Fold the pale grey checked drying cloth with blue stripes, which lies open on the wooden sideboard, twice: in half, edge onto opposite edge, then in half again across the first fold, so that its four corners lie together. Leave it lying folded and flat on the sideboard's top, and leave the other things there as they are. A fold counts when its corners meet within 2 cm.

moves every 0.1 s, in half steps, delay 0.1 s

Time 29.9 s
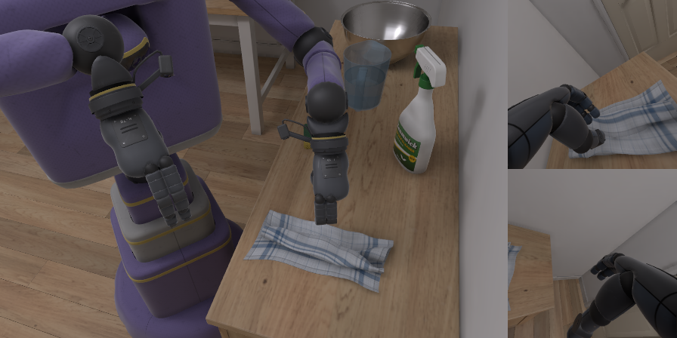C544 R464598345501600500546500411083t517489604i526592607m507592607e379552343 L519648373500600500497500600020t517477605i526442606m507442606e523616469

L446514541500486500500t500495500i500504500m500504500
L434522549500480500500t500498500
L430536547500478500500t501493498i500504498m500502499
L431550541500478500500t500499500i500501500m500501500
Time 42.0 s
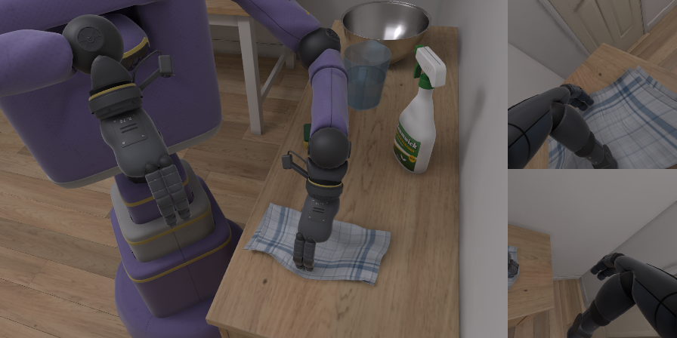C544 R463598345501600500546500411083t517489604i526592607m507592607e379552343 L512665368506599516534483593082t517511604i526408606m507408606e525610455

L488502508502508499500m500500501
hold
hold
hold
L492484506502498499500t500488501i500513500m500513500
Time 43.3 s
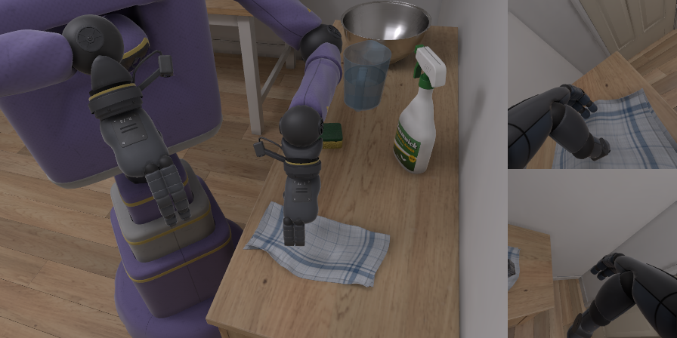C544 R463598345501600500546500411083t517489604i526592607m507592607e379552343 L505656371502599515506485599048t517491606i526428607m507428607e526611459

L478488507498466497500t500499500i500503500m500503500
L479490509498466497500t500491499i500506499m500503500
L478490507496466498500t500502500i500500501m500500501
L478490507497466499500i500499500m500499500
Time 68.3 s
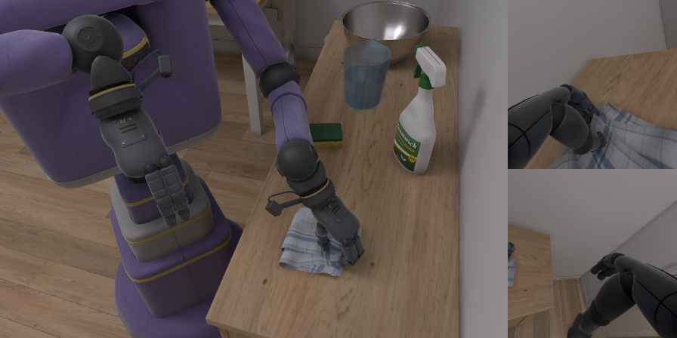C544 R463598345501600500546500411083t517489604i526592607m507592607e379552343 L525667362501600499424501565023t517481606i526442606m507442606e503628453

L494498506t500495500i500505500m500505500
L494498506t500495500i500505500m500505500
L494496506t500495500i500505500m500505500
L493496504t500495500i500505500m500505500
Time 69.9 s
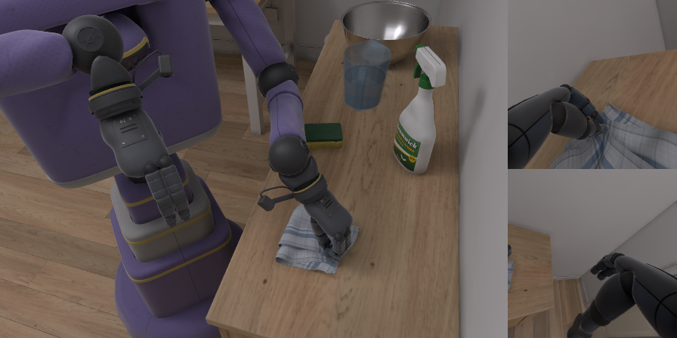C544 R463598345501600500546500411083t517489604i526592607m507592607e379552343 L522665363502600499425502566000t517466607i526457607m507457607e502629456

L493480490517510518500i500520487
L492484491514512514500
L495490496508508509500
hold
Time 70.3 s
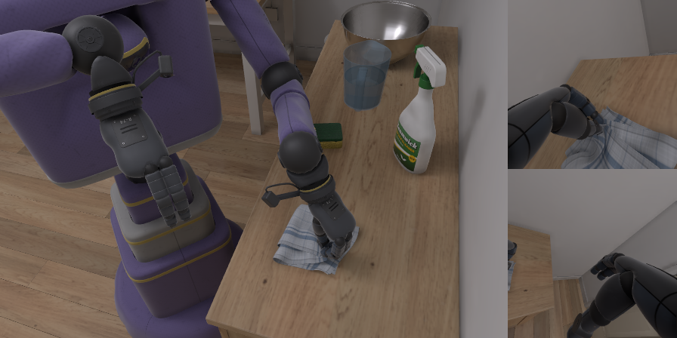C544 R463598345501600500546500411083t517489604i526592607m507592607e379552343 L520661361491599510431486571000t517465607i526457607m507457608e504626449

hold
L498496501
hold
L495498496500504500500
L489500491501508502500
L487502487503512501500
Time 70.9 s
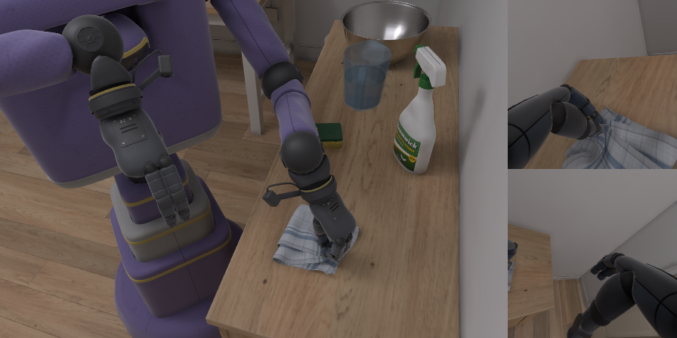C544 R463598345501600500546500411083t517489604i526592607m507592607e379552343 L520662361490599510432486572000t517465607i526457607m507457607e505625448

L486504486503512501500
L485502488502512503500
L486502490502510503500
hold
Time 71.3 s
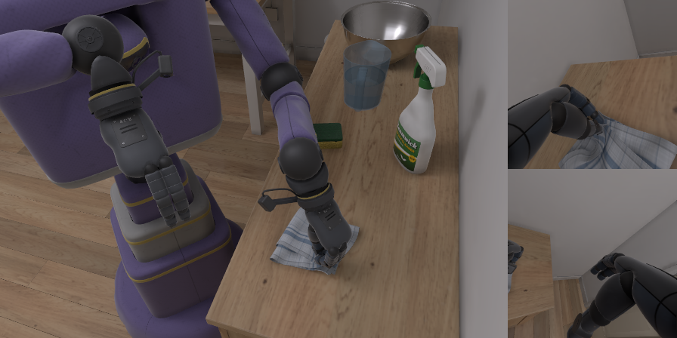C544 R463598345501600500546500411083t517489604i526592607m507592607e379552343 L517663358489599513439483577000t517465607i526457607m507457607e504624445

hold
hold
hold
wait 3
L499500503489500491500t502473487i500517489m500510494e505506518
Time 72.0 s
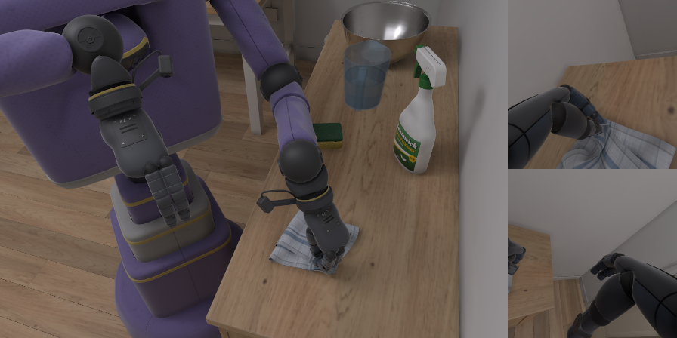C544 R463598345501600500546500411083t517489604i526592607m507592607e379552343 L516663357489598514441482578000t517465607i526457607m507457607e504624445

L498504501475502481500t501489495i500503496m500499498
L498506501470502477500t500508499i500487500m500488499
L497504499471502478500t499515500i500484500m500485500
L496500498471502478500t499518499i500483499m500487499
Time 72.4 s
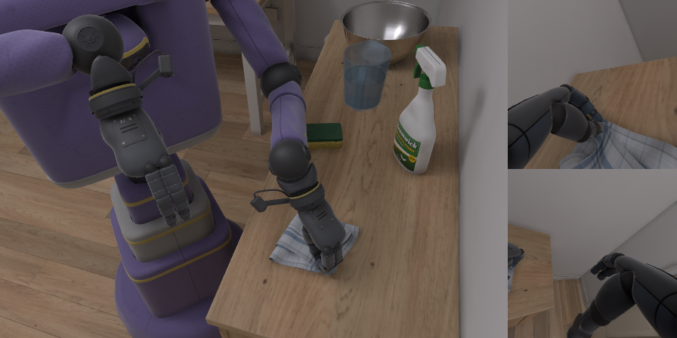C544 R463598345501600500546500411083t517489604i526592607m507592607e379552343 L517664357503600497440504580001t518467606i526451607m507451607e504627451

L498498497472500480500t499512499i500491499m500491499
L502498496478500486500t500504500
L503496491486502490500i500499500m500499500
L509496484494500494500
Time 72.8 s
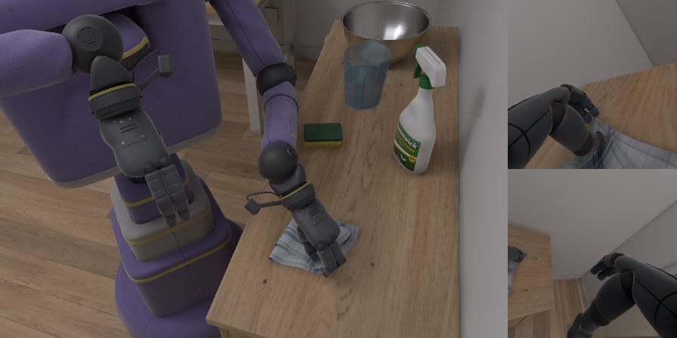C544 R463598345501600500546500411083t517489604i526592607m507592607e379552343 L518664355515597480442525577027t517481605i526439606m507439606e501630458

L511494481
L514494478
L513496477
L512494478501500502500
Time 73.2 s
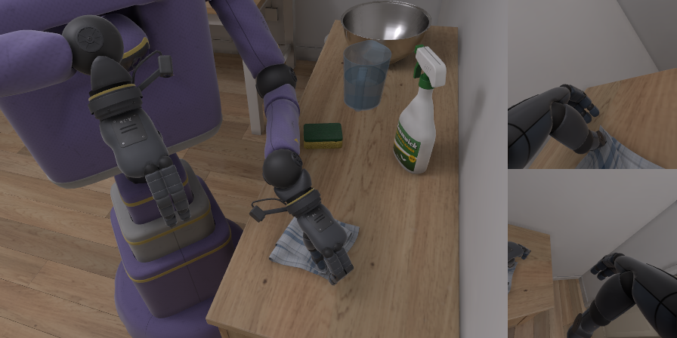C544 R463598345501600500546500411083t517489604i526592607m507592607e379552343 L521664350517596478442527577026t517481606i526439606m507439606e501629455

L513488479504500502500
L511478483508500504500
L507464488509500506500
L506450501510498508500
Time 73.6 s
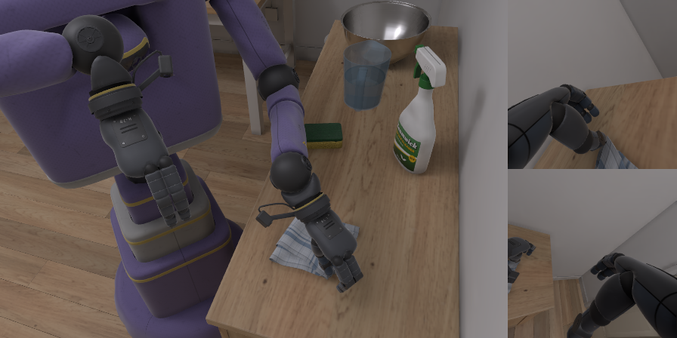C544 R463598345501600500546500411083t517489604i526592607m507592607e379552343 L523661346514597482442523578026t517481606i526439606m507439606e502627449

L507442517511496509500
L511438541516492513500
L515440562521490517500e537482512
L518452574521492517500
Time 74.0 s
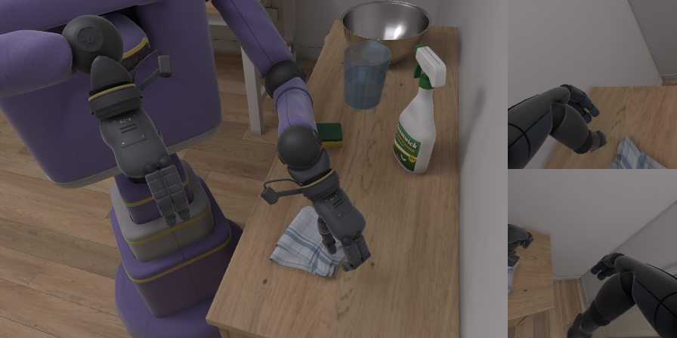C544 R463598345501600500546500411083t517489604i526592607m507592607e379552343 L525649352506600492437509577026t517480606i526439606m507439606e506624447

L522466579521492517500
L520482573516494513500
L517490558510496508500
L508496533
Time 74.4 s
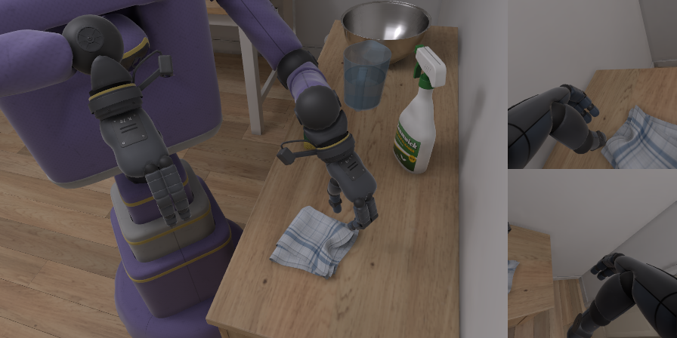C544 R463598345501600500546500411083t517489604i526592607m507592607e379552343 L530644368495600505434493574026t517480606i526439606m507439606e513621454

L501496512
hold
hold
L486500497500516500500t500506499i500495500m500495500
L475502495498532501500t500507499i500493500m500493500
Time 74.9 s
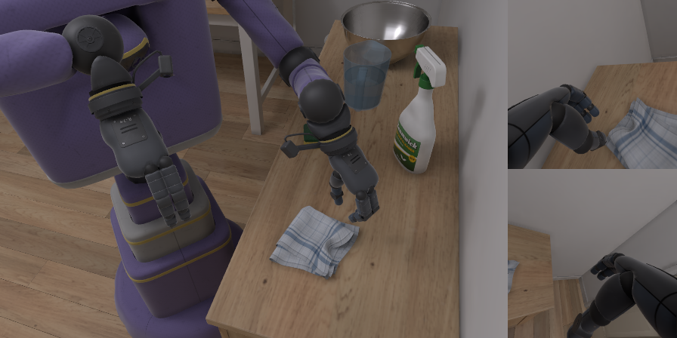C544 R463598345501600500546500411083t517489604i526592607m507592607e379552343 L530643371494600507433491574026t517480606i526439606m507439606e515621457

L472504494498538501500
L475504495498538501500t500503500
L479504494498538501500
L481504496498538501500
